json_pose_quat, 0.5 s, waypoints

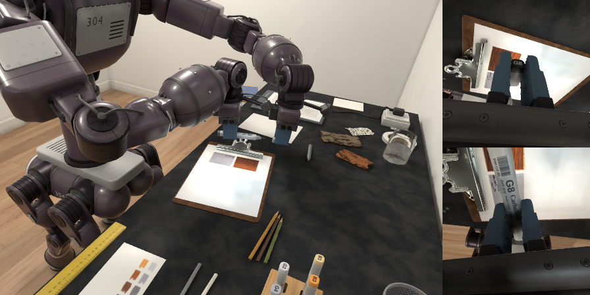R 614 18 114, 7 3 -100, 31 -95 -1, 15. L 751 63 116, -4 -2 -100, 31 -95 0, 16. Camera 897 -666 530, -35 77 -54, 89 44 6
{"right": {"position": [0.614, 0.018, 0.114], "rotation": [0.009, -0.987, -0.158, -0.038], "gripper": 0.015}, "left": {"position": [0.751, 0.063, 0.116], "rotation": [0.006, 0.987, 0.159, -0.022], "gripper": 0.016}}

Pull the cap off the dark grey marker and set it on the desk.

{"right": {"position": [0.608, -0.007, 0.094], "rotation": [0.009, -0.987, -0.158, -0.037], "gripper": 0.000}, "left": {"position": [0.782, 0.086, 0.072], "rotation": [0.006, 0.987, 0.158, -0.022], "gripper": 0.000}}
